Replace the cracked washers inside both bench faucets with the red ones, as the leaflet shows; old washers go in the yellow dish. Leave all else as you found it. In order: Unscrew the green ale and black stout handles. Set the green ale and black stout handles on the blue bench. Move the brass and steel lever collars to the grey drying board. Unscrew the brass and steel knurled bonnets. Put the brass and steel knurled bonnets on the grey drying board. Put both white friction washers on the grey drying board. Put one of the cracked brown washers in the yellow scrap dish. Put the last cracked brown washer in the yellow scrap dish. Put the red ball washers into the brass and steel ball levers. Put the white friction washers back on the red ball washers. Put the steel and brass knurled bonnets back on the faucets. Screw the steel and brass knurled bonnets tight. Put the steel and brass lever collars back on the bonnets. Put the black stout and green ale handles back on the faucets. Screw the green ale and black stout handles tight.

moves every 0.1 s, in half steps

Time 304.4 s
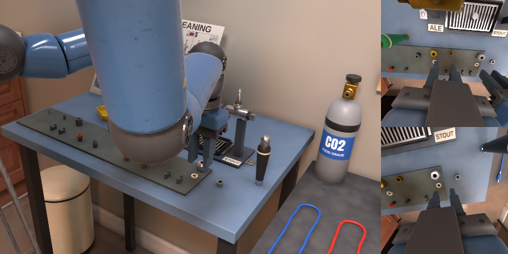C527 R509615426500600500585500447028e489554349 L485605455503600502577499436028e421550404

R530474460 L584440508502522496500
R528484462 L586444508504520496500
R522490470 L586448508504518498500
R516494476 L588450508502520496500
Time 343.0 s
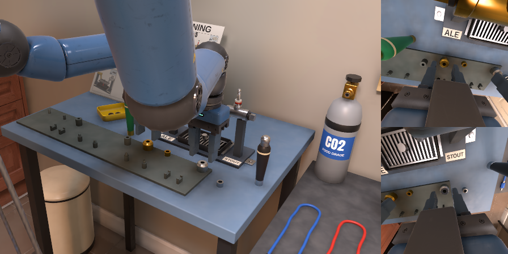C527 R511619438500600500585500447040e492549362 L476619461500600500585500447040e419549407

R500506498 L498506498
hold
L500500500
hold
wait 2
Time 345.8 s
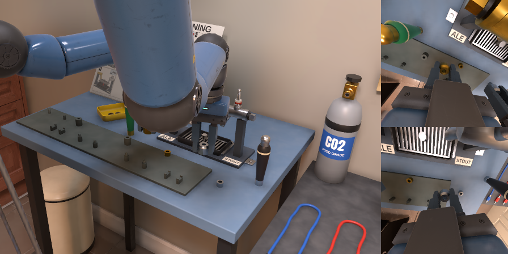C527 R511613439500600501599500485026e492549361 L477613461500600500597500477026e418550406

R506428506500418500500 L506424506500428502500
R508430508498418500500 L510424510500428500500
R512432512498418500500 L512426514500428500500
R516434516500418500500 L516430518500428500500
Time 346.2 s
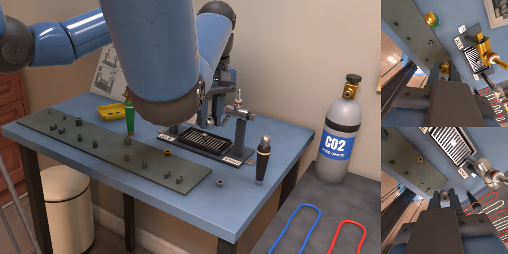C527 R513597441500600500589500546026e493548363 L479597464500600500595500532026e421548408

R518436520500418500500 L520432522500428500500
R524440524500418500500 L526436528500428500500
R530444528500418500500 L530442534500428500500
R530452530500418500500 L532450536500428500500
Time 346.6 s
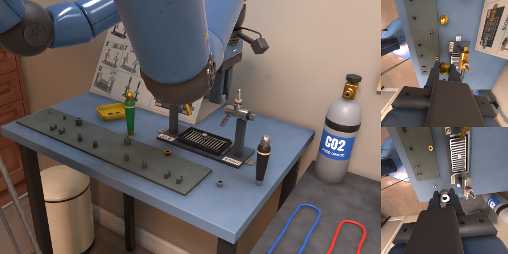C527 R519585447500600500545500590026e496543370 L485583470500600500564500577026e428543415

R532458532500418500500 L536458538500430500500
R540466540500418498500 L538472540500438500500
R544474546502422498500 L536484538500444500500
R536488536502434500500 L526496530502456498500
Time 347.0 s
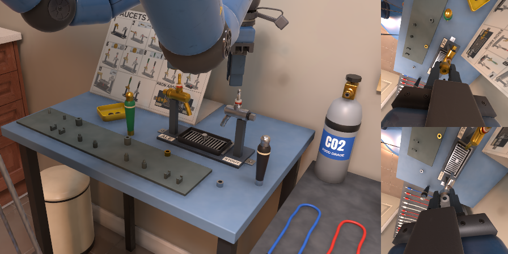C527 R528578456500600500486500599026e501535380 L493578479499600500523501597026e436533424

R524500524500450500500 L518504520502470498500
R514506514500468500500 L510508510500480500500
R506508506500480500500 L506506504500486500500
R502506502502488500500 L502506502
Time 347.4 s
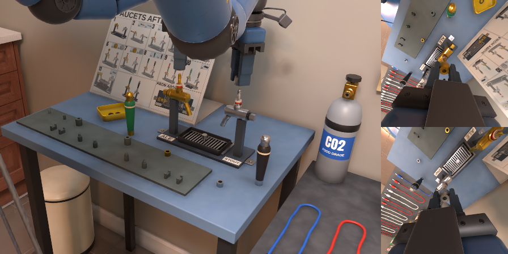C527 R531580458500600500464500593026e504531384 L495580481500600500508500600026e438530426

R500504500502494498500 L500504500500496500500
R500502500
R500500500500500500500
R500498500
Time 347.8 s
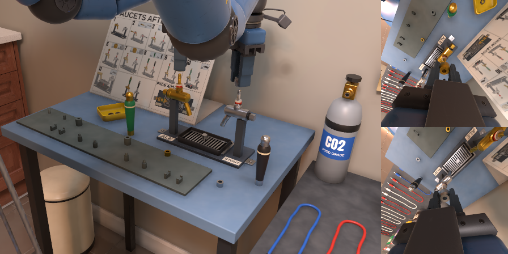C527 R531580458500600500462500593026e504531383 L495580481500600500507500600026e438530426

hold
hold
R498516500 L498514498
R498530500 L498530498
R500532498 L500532500
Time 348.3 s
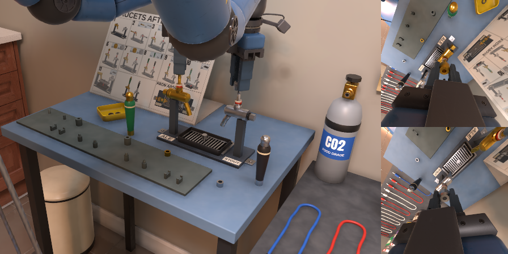C527 R531584458500600500462500593026e504531383 L495584481500600500507500600026e438531426

R500526500 L500528500
R500526500 L500526500
R500528500 L500528498
R500526498 L500524498
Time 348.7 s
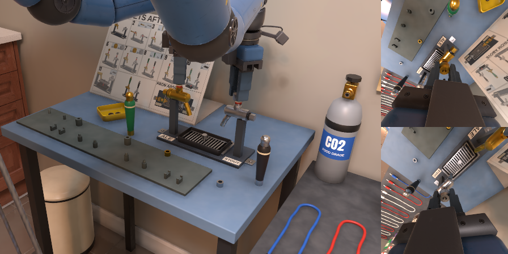C527 R531590459500600500462500593026e504532383 L495590481500600500507500600026e438531426

R498520498500504500500 L498520498502506500500
R498510500500532500500 L498512500502532498500
R498502500500562500500 L498508500500562500500
R498502500500576500500 L498506498498576502500
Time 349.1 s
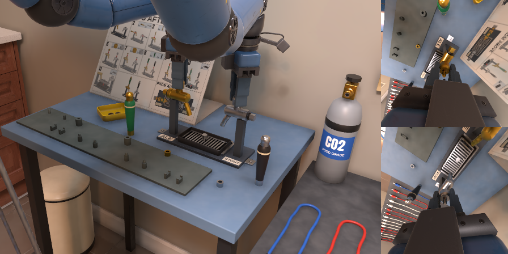C527 R531593458500600500486500599026e504531383 L495593481500600501531499595026e437531425

R500502500500580500500 L500502496498578502500
R500502500500580500500 L500502498498580500500
R500502502500578500500 L500502500498580500500
R500502502500580500500 L500502500498578502500
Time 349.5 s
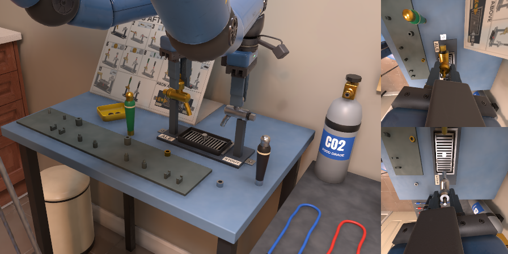C527 R531593458500600500544500590026e504531383 L495593481501600501580499561026e437531425

R500502500500574500500 L498502498500572502500
R500502500500544500500 L498502498500546500500
R500502500500516500500 L498502498498516502500
hold
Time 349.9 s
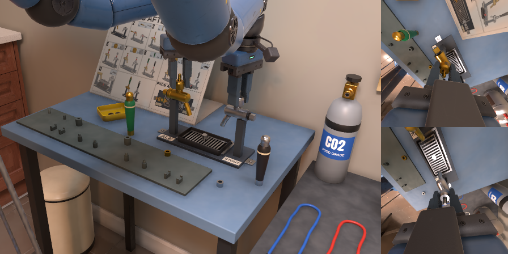C527 R531593458500600500573500569026e504531383 L495593481500600501596500529026e437531425

hold
R500502500500548500500 L500502498500548500500
R500502500500598500500 L500502498500598500500
R500502500500614500500 L498502498498614502500
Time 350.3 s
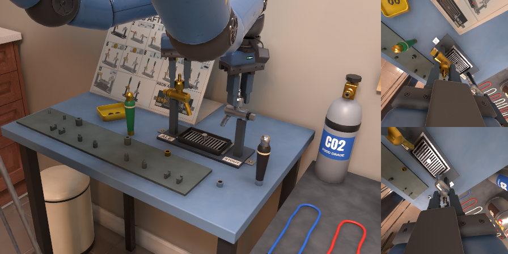C527 R531593458500600500592500538026e504531383 L495593481501600501600499493026e437531425

R500502500500616500500 L500502500500616502500
R500502500500616500500 L500502500500616502500
R500502500500616500500 L500502500500616502500
R500502500500616500500 L500502500500616502500
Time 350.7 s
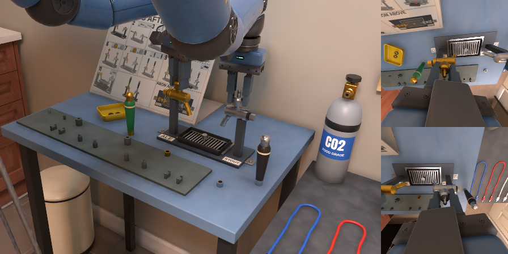C527 R531593458500600500588500453026e504531383 L495593481501600500558500419026e437531425

R500502500500616500500 L500502500500616502500
R500502500500616500500 L500502500500616500500
R500502500500618500500 L500502498500618500500
R500502500500616500500 L500502498500618502500
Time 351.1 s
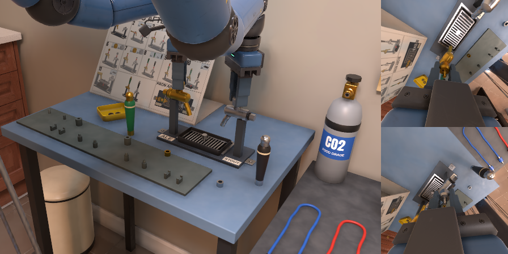C527 R531593458500600500518500402026e504531383 L495593481500600500473500404026e437531426

R500502500500616500500 L500502498500616500500
R500502500500616500500 L500502498500616500500
R500502500500616500500 L500502498500616500500
R500502500500616500500 L500502498500616500500
